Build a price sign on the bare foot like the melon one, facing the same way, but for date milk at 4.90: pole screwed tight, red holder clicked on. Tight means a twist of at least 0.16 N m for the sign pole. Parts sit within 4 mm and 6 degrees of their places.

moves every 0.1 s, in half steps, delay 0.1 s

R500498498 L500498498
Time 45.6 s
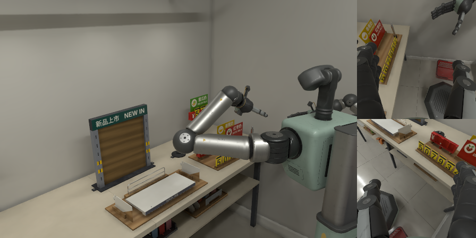C520 R662654639412548503498489599126t500425645i523574647m500574647r477574647e771656590 L588621605553552567576506435126t500576645i523426647m500426647r477426647e501622515

Ri500503499r500503499
Ri500511495r500511495
Ri500517491r500517491
Ri500519489r500519489
Ri500517489r500517489
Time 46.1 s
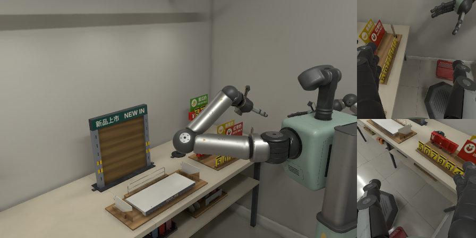C520 R662654639412548503498489599126t500425645i523591638m500574647r477591638e771656590 L588621605553552567576506435126t500576645i523426647m500426647r477426647e501622515

Ri500512491r500512491
Ri500509493r500509493
hold
hold
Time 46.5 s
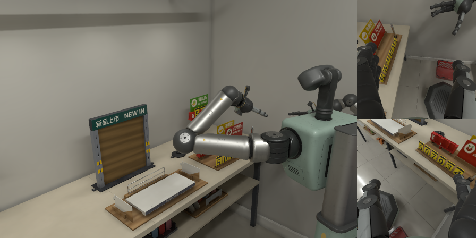C520 R662654639412548503498489599126t500424645i523602630m500574647r477602630e771656590 L588621605553552567576506435126t500576645i523426647m500426647r477426647e501622515

R501492496t500504500m500496500
R501484496t500507500m500493500
R500482498t500510500m500490500
Rt500511500m500490500
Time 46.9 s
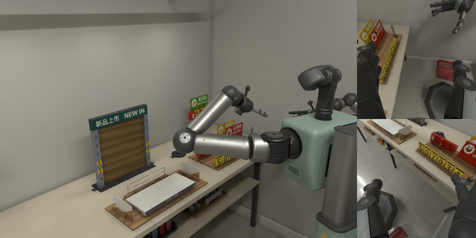C520 R662651639413548503498489599115t500432645i523603629m500565647r477603629e771655591 L588621605553552567576506435126t500576645i523426647m500426647r477426647e501622515

Rt500510500m500490500
Rt500508500m500489500
Rt500506499m500489499
Rt500506499m500489499
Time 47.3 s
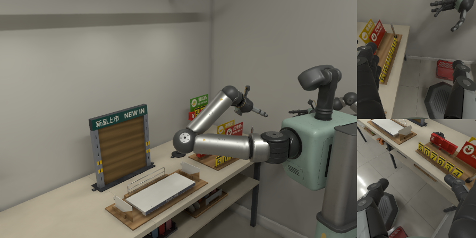C520 R662651639412548503498489599095t500441646i523603629m500554647r477603629e771655591 L588621605553552567576506435126t500576645i523426647m500426647r477426647e501622515

R499498496t500506500m500490500
Rt500507500m500489500
R501498496t500508500m500489500
R501498496t500509500m500488500
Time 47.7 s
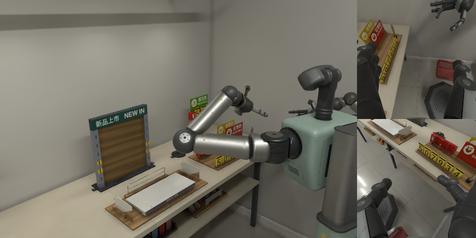C520 R662651638412548503498489599073t500449645i523603629m500540646r477603629e771655591 L588621605553552567576506435126t500576645i523426647m500426647r477426647e501622515

Rt500509499m500488500
Rt500509500m500488500
Rt500509500m500489500
R500494498t500509500m500495500 L501496496
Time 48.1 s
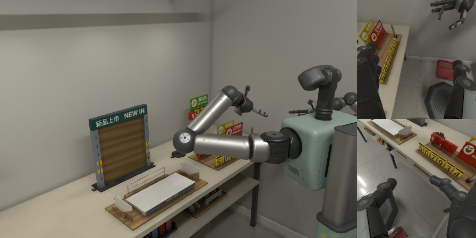C520 R662651638412548503498489599053t500457645i523603629m500528647r477603629e771655591 L588621605553552567576506435126t500576645i523426647m500426647r477426647e501622515

R500486498t500510500m500496500e500486500 L501486496e500488500
R500476498t500511500e500474500 L500476498e500478500
R501468496t500512500e500466500 L500468498e500468498
R501460496t500503499m500495499e500460500 L499462496e500464500
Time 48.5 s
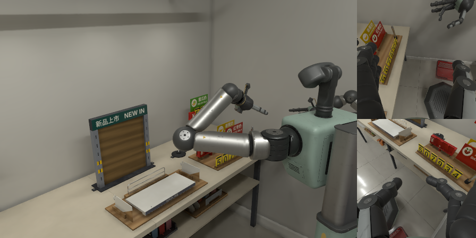C520 R662646638412548503498489599037t500469645i523603629m500524646r477603629e771651591 L588615605553552567576506435126t500576645i523426647m500426647r477426647e501617515

R501452496t500510497i500497502m500482494r500497502e500452502 L499452496e500456502
R500444498t500502500i500499500m500501500r500499500e501448504 L501444496e501452506
R500450498t500502500m500500501e501454504 L500450498e501456504
R500460498t500510498i500498502m500493498r500498502e500460502 L500460498e500462502
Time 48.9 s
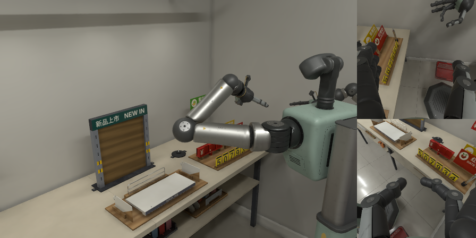C520 R662636638413548503498489599028t500473644i523601630m500519645r477601630e771641592 L587605605553552567576506435126t500576645i523426647m500426647r477426647e502607515

R500460498t500501500i500502499m500505501r500502499e500460502 L500460498e500462502
R498458498t500500501e500460502 L501460496e500462502
R499460496e500460500 L501462496e500462500
R501458496t500498501e500458500 L500460498e500460500
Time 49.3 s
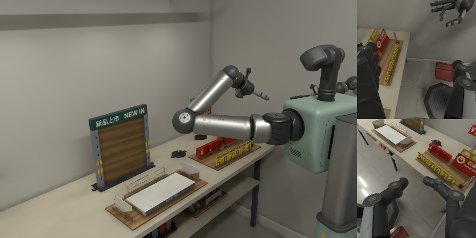C520 R661628638413548503498489599029t500475645i523603629m500522646r477603629e771632592 L588597605553552567576506435126t500576645i523426647m500426647r477426647e502599515

R501456496e500456500 L500456498e500460502
R500458498e500456500 L501456496e500460500
R500458498e500456500 L501458496e500458500
R500454498e500454500 L500456498e500458500
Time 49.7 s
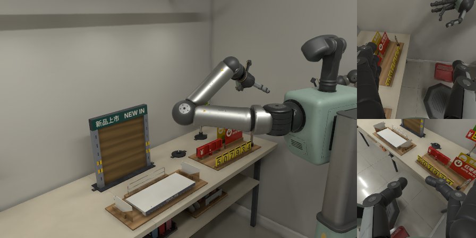C520 R662618638413548503498489599031t500474645i523603629m500523646r477603629e771623592 L588588605553552567576506435126t500576645i523426647m500426647r477426647e502590515

R501454496e500454502 L500454498e500456500
R501458496e500458500 L499458496e500460500
R500454498e500456502 L499456496e500458502
R500454498e500452502 L501454496e500456500
